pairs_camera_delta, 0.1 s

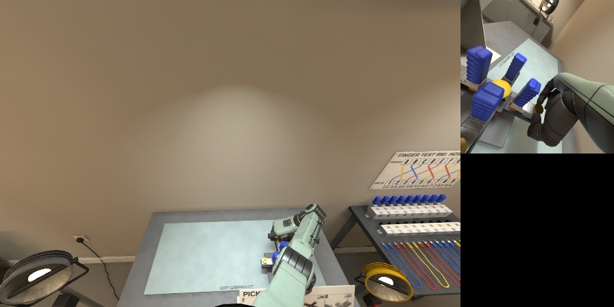R 262 462 887, -1 80 60, -100 -6 7, 13, tips 22 35 128, 24 79 131, 8 53 89, -13 50 79. Base. Camera 1010, 0 -80 -60

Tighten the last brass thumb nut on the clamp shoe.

position x=+0 y=+0 z=+0 grip=-1 thumb thumb_x=-12 thumb_y=+1 thumb_z=+0 index index_x=+11 index_y=-2 index_z=+0 middle middle_x=+0 middle_y=+0 middle_z=+0 ring ring_x=+0 ring_y=+0 ring_z=-1 | base forward=+0 left=+0 turn_left=+0.0
